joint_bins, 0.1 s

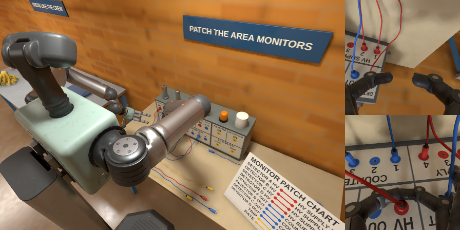R joints 83 6 -124 81 -39 -36 70, 639 10 156, 60 8 -80, -5 100 6, 0, tips 0 -11 128, 23 78 145, 0 1 129, -23 77 145. L joints 84 58 -119 126 -49 -56 71, 487 282 212, 56 12 -82, -27 96 -5, 27, tips 0 23 129, 23 -100 131, 0 -22 130, -23 -103 129. Torso joints 926. Base. Camera -71 -537 1071, 55 49 -68, 59 -80 -9

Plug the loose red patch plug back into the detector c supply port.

128 128 128 127 128 129 127 0 128 128 128 128 128 128 128 128 128 128 128 128 128 128 128 128 128 128 128 55 128 128 128 128 128 128 128 128 128 128 128 128 128 128 128 128
